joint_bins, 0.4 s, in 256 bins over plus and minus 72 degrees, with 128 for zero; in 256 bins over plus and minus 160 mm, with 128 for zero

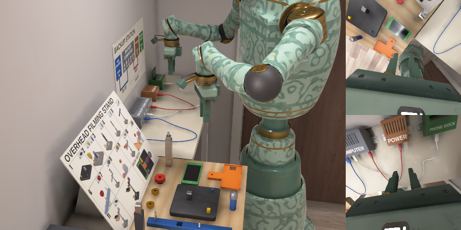R joints 3 45 1 119 101 -139 96, 344 -385 147, 1 0 -100, -38 -92 0, 28. L joints 78 49 -90 130 106 -105 115, 338 176 207, 0 0 -100, 0 -100 0, 28. Torso joints 383. Base. Camera 656 1329 846, -16 -87 -47, -98 19 -1

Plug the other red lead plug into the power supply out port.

128 129 127 128 129 128 129 64 128 128 128 128 128 128 128 66 128 128 128 128
